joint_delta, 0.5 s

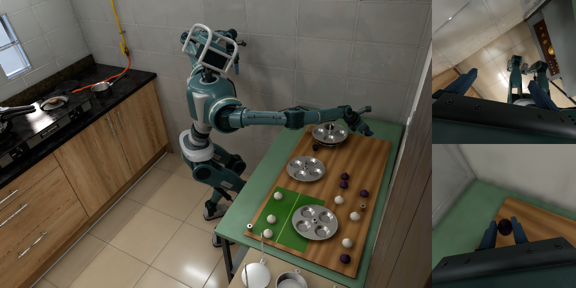R joints 99 40 -119 59 -100 34 40, 728 -383 92, 71 -10 -70, -13 -99 0, 31. L joints 13 116 21 132 132 -96 47, 251 299 266, 0 0 -100, 0 -100 0, 110. Torso joints 294. Base. Camera -265 -1489 1143, 15 78 -61, 95 -27 -12

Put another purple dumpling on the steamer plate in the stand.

R605700474852357540578496 L500499499501499500500500 B500500500
